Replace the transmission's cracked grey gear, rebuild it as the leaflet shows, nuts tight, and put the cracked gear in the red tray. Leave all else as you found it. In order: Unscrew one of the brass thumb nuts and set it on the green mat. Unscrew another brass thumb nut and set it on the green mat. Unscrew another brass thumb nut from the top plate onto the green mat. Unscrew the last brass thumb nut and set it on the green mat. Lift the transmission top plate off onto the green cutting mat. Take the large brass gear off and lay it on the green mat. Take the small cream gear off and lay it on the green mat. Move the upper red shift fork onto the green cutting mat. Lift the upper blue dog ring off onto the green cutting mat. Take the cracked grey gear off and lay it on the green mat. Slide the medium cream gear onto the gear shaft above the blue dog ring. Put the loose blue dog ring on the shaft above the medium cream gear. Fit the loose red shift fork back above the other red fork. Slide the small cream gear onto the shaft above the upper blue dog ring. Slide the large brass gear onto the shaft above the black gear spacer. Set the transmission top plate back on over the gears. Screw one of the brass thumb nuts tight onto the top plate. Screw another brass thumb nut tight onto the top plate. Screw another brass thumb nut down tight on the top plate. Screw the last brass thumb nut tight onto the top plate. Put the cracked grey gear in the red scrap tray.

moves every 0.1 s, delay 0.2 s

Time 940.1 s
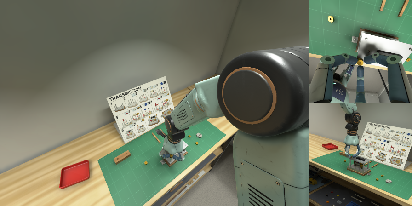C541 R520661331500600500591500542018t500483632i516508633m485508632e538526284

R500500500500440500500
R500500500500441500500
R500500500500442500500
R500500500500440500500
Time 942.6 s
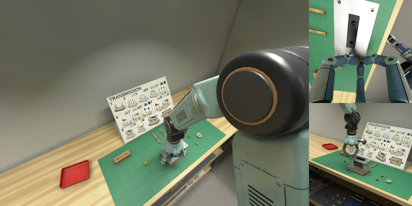C541 R520661331501600502528501404010t500487632i512507632m489506632e537526284

R501500501500549501500
R501500500500555500500t500502499
R500501500500556500500
R500501500500555500500
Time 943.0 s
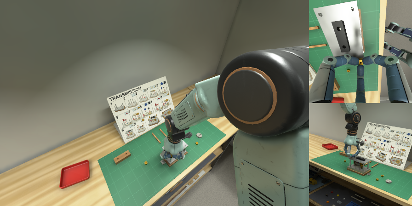C541 R520661331500600501486501401010t500488632i512507632m489507633e538526284

R500501500500556501500m504497497
R500501500500555501500
R500501500500556500500
R500501501499555500500
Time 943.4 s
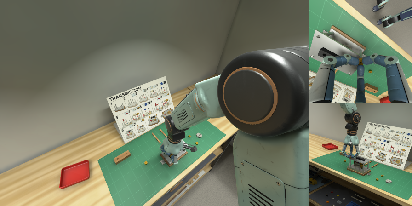C541 R520661331500600501423500436010t500488632i512506632m489507633e538526284

R500501501499556500500
R500501501500557500500
R500501501500555500500
R500500501500554500500i494499497
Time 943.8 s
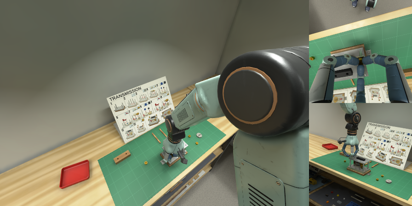C541 R520661331500600500403500525010t500487632i512506632m489507632e538526284

R500500501500555500500
R500501501501555501500
R500501501501556501500
R500501501500557500500t500504498i492499496m505497496
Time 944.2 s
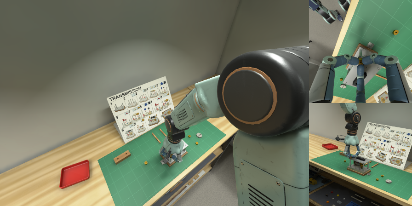C541 R520661331500600500453500588010t500487632i512506632m489507632e538526284

R500501501500556500500
R500501501500556500500t500505498i491498495m507496495
R500501501500556501500
R500501501500555501500
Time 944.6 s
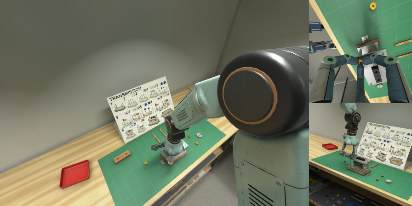C541 R520661331500600501525499597010t500487632i512506632m489506632e538526284

R500501501500556500500
R500501501500556500500
R500501501500556500500
R501501501500555500500t500504497i490498494m507493494
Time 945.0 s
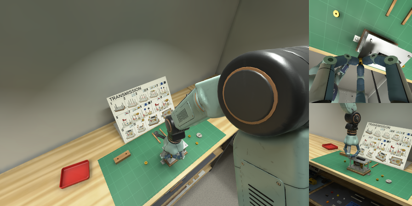C541 R520661331499600501593500537010t500487632i512506632m489507632e538526284

R501501501500555500500
R501501501500555500500
R500501501500544500500i491500495m506491494
R500501500500522500500
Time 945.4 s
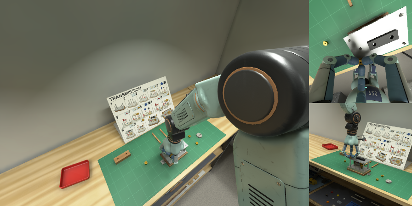C541 R520660331499600501590501456010t500487632i512505632m490509633e538526284

Ri489503495m505488494
R500500500500500500500
hold
hold
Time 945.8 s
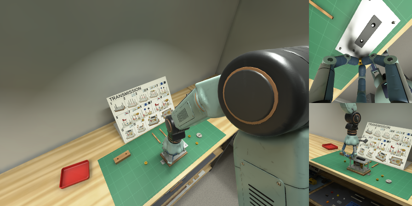C541 R520660331499600501566501425010t500487632i511505632m491510632e538526284

Ri493499496m504488494
hold
Ri494499497m505490495
Rt500502499i497499499m502496498
Rt500499500i501500500m500501500
Rt500497500i503502500m498502500
Rt500496500m497502500
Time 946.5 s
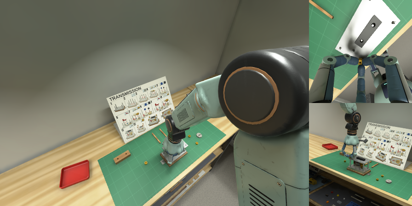C541 R520660331499600501566501425010t500487632i510507632m489509633e538526284

Rm497502500
Ri502501500m497500500
R500500500i502500500m498499500
Ri502500501
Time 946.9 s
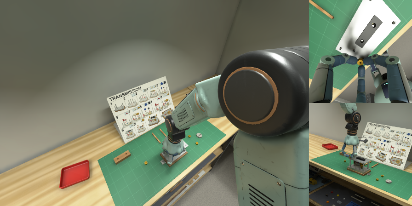C541 R520660331499600501566501425017t500483632i513509632m487511633e538526284

Rm499499500
hold
Ri501500500
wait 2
R501495501500499500500
R502489503500497500500
R507489509500482500500
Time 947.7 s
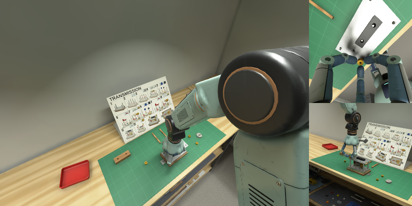C541 R520660331499600501566501425019t500483632i515509632m485509633e538526284

R514494516500463500500
R520497525500453500500
R526498532500450500500
R530499537500450500500
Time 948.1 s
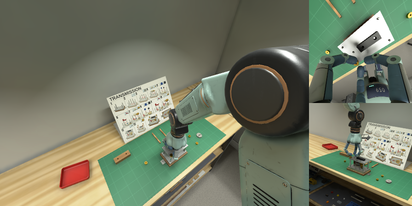C541 R524657335499600501584501446019t500483632i515509632m485509633e540525283

R533499541501449500500
R532501540501450500500
R530505536501450500500
R529514535501449500500
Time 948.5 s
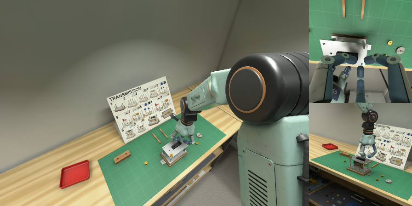C541 R538656352499600500596501527019t500483632i515509632m485509633e545530291

R527523534501450499500
R524529530501450499500
R519530523501452499500
R512527515501466500500
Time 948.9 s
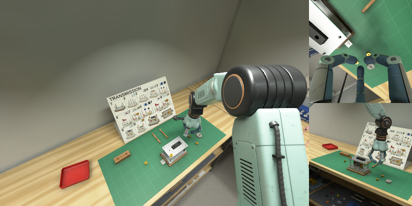C541 R549662366499600500559501581019t500483632i515509632m485509633e550540302

R505523507501485500500
R502515502
hold
hold
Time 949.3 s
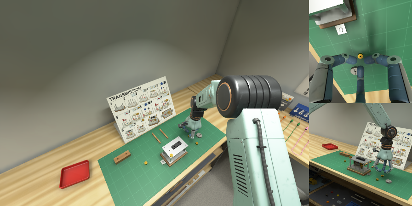C541 R555674373499600500513500599019t500483632i515509632m485509633e553550311

hold
R500508500
R500516500
R500518500
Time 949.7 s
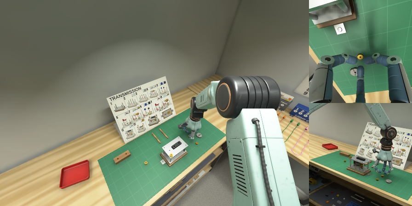C541 R555675373499600501513499599019t500483632i515509632m485509633e553551311

R500515500
R500509500
hold
hold
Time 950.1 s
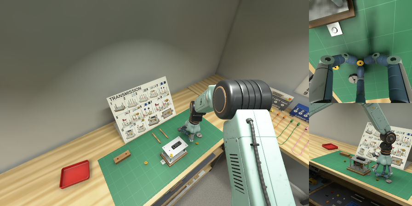C541 R555682373499600500513500599019t500483632i515509632m485509633e553555314

Rt500505501i496498500m504497500
hold
Ri496498500m504497500
Rt500500499m500500499
Rt500502498i498498498m503498497
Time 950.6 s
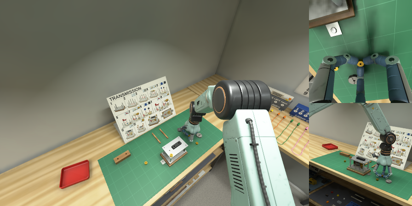C541 R555682373499600501513499599013t500486633i513508633m487507633e553556314

Rt500504497i495497496m506497496
Rt500505497i494496496m507496496
Rt500504498i496498497m505497497
hold
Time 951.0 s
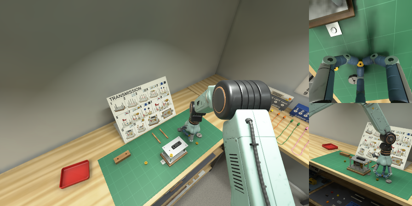C541 R555682373499600501513499599011t500486632i512507632m488507632e553556314

hold
R500494500
R500488500500497500500
R500482500500482500500
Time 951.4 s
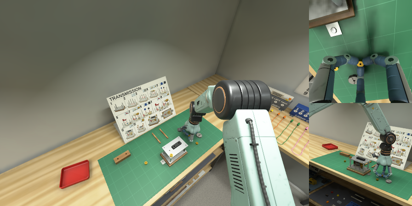C541 R555682373499600501513499599011t500487633i512507632m488507632e553556314

R500479499500465500500
R499477499500453500500
R497478498500448500500t500504497i495496497m505496497
R493478495500446500500m505496496
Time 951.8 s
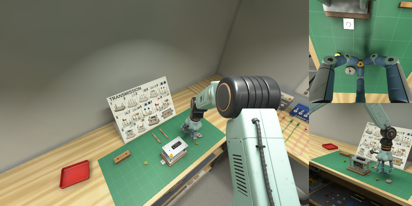C541 R555674373499600501477499597011t500487633i512507632m488507632e553551311

R490477493500444500500t500505496i494496496m506495496
R485478489500445500500t500505497
R482479487500445500500
R480481485500446500500m506496496
